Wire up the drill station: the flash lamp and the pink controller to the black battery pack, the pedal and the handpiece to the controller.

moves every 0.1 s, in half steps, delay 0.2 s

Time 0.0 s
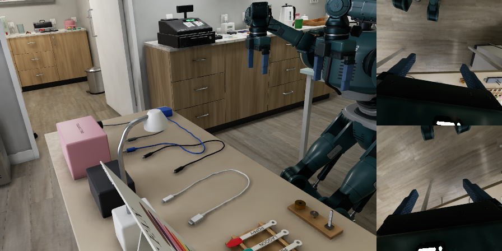C523 R563572546500600500524500403110e575529620 L600568468501600500524500403110e658526422

hold
B503501502
B510504506
B520508511
B531512517
B540516522
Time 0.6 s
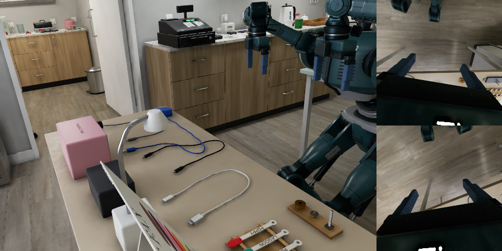C523 R561572544499600500525500403110e573529618 L599568466500600500525500403110e658526421

B548519526
B554522530
B559524533
B561526535
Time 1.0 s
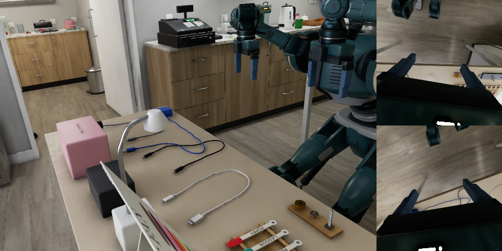C523 R546572525500600500532500405110e556529602 L590568450500600500532500405110e652526410

B563527536
B563527536
B562525535
B558524533
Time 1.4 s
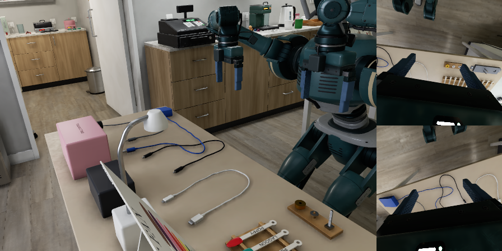C523 R527572495500600500541500409110e529529573 L578568425500600500541500409110e644526392

B553522529
B545519525
B538515522
B529511516
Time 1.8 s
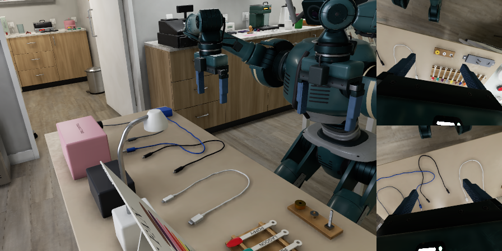C523 R512572466500600500550500413110e506529543 L569568401500600500550500413110e638526374

B520507511
B509503505
hold
hold
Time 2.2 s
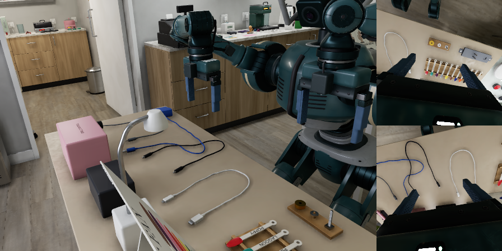C523 R505573452500600500553500415110e495529526 L565569389501600501553500415110e635526364

hold
hold
hold
R499510473495498505460
R499522442491496513460
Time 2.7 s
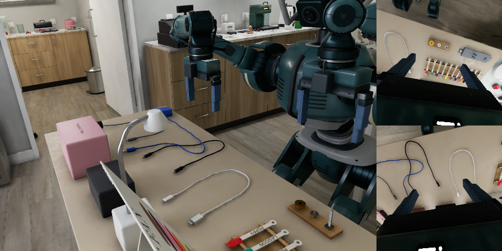C523 R506572452500600500553500415110e494529526 L566568390500600500553500415110e635526364

R500534413487494520460
R498538399483492523460
R499538393481492523460
R498540391480492526460e520502425
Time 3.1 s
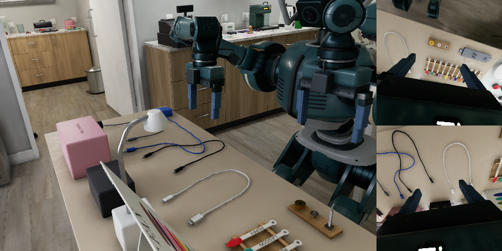C523 R505576442492599494555500417088e494529518 L566568390500600500553500415110e635526364

R498540391480492526464
R499540393480492526500
R493546396481492523500
R489554402485494521500
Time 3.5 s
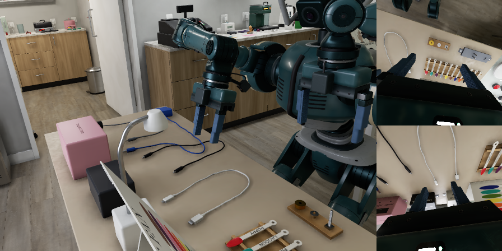C523 R505585419475595481560500420052e498530502 L566568390500600500553500415110e635526364

R477568421489496513500
R471574446492496508500
R471564468
R478546481
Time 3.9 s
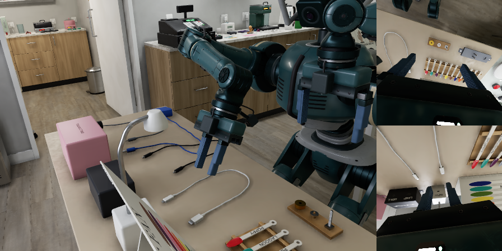C523 R502596399463588470563500423034e502537487 L566568390500600500553500415110e635526364

R487524491
R495510497
hold
hold
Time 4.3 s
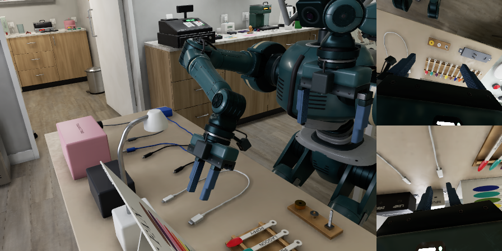C523 R498606394462587468564500423034e502544483 L566568390500600500553500415110e635526364

R498518494
R499536490498498501500
R501548489
R502546491498498501500
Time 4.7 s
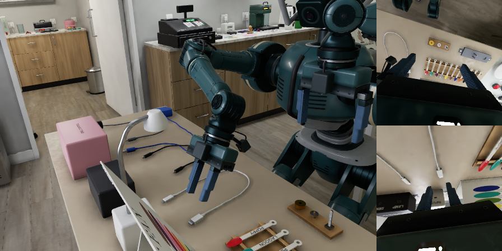C523 R498608394462587468564500423034e502545483 L566568390500600500553500415110e635526364

R500540494
R499534498
R500524500
R502516499
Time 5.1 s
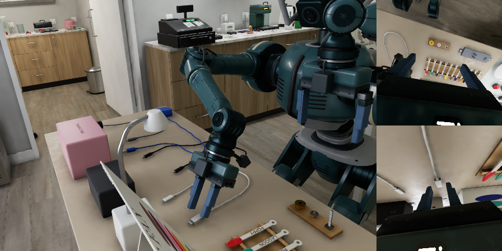C523 R498617392462586466565499424034e502550481 L566568390500600500553500415110e635526364

R502508499
R500506500
hold
hold
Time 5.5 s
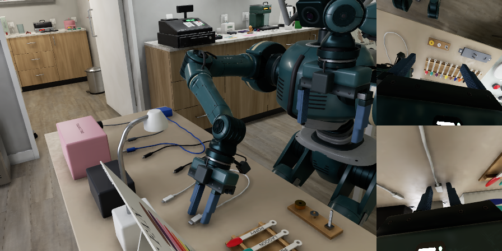C523 R498620392462586466565499424034e502552480 L566568390500600500553500415110e635526364

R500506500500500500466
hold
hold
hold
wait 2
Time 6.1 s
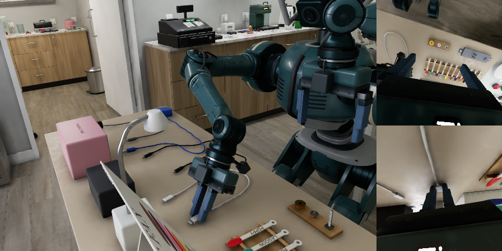C523 R497620392461586466565500424016e502552480 L566568390500600500553500415110e635526364

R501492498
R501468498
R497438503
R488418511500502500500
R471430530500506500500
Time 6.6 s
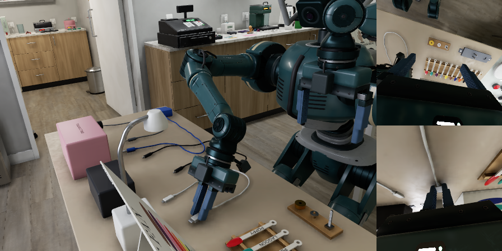C523 R498618392462586466565499424015e502550481 L566569390500600500553500415110e635526364

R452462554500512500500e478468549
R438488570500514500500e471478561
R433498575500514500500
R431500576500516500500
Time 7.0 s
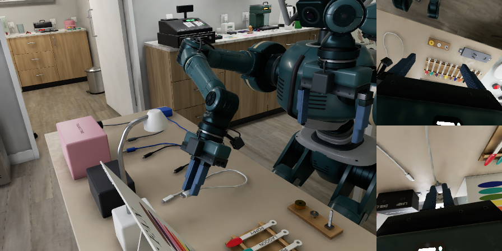C523 R492605398460586468562499421016e500542488 L566568390500600500553500415110e635526364

R433500575502516499500
R437508568502514499500
R443520552500510500500
R450530530501506502500
